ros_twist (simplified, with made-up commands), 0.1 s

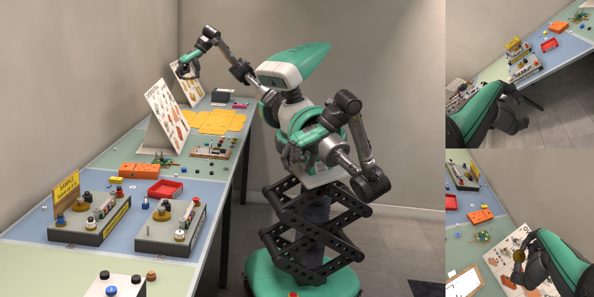R 510 -227 321, 0 1 -100, 99 17 0, 13, tips 17 27 107, 18 66 107, 6 45 62, -10 42 56, -22 42 51. L 291 550 225, 1 0 -100, -98 17 -1, 32, tips 15 -23 124, 24 -70 126, 6 -70 125, -10 -41 66, -21 -39 60. Base. Camera 738 1624 663, -20 -93 -33, -98 19 5

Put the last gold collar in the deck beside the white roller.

right_twist: {linear: {x: 0.000, y: 0.000, z: 0.000}, angular: {x: 0.00, y: 0.00, z: 0.00}}
right_gripper: {position: 0.000}
right_thumb: {thumb_x: 0.000, thumb_y: 0.000, thumb_z: 0.000}
right_index: {index_x: 0.000, index_y: 0.000, index_z: 0.000}
right_middle: {middle_x: 0.000, middle_y: 0.000, middle_z: 0.000}
right_ring: {ring_x: 0.000, ring_y: 0.000, ring_z: 0.000}
right_little: {little_x: 0.000, little_y: 0.000, little_z: 0.000}
left_twist: {linear: {x: 0.000, y: 0.000, z: 0.000}, angular: {x: 0.00, y: 0.00, z: 0.00}}
left_gripper: {position: 0.032}
left_thumb: {thumb_x: 0.000, thumb_y: 0.000, thumb_z: 0.000}
left_index: {index_x: 0.000, index_y: 0.000, index_z: 0.000}
left_middle: {middle_x: 0.000, middle_y: 0.000, middle_z: 0.000}
left_ring: {ring_x: 0.000, ring_y: 0.000, ring_z: 0.000}
left_little: {little_x: 0.000, little_y: 0.000, little_z: 0.000}
cmd_vel: {linear: {x: 0.049, y: 0.311}, angular: {z: 0.00}}
